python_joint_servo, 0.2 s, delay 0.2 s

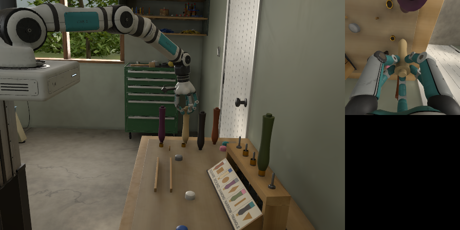R joints -48 76 43 -7 55 11, 584 543 1035, 14 1 -99, 75 65 11, 30, tips 0 -23 145, 21 -7 145, 13 18 145, -14 18 145, -22 -7 145. Torso joints 938. Base. Camera 494 -889 1418, 1 96 -27, 100 -1 3
arm.servo_j([-0.834, 1.335, 0.746, -0.117, 0.959, 0.190])
arm.gripper.move(0.030)
arm.move_thumb(0.000, -0.023, 0.145)
arm.move_index(0.021, -0.007, 0.145)
arm.move_middle(0.013, 0.018, 0.145)
arm.move_ring(-0.014, 0.018, 0.145)
arm.move_little(-0.022, -0.007, 0.145)
torso.move(0.938)
base.move(0.000, 0.000, 0.000)

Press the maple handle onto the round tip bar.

arm.servo_j([-0.834, 1.347, 0.736, -0.117, 0.956, 0.190])
arm.gripper.move(0.011)
arm.move_thumb(0.000, -0.001, 0.132)
arm.move_index(-0.009, 0.003, 0.124)
arm.move_middle(-0.005, -0.007, 0.125)
arm.move_ring(0.005, -0.007, 0.125)
arm.move_little(0.009, 0.003, 0.125)
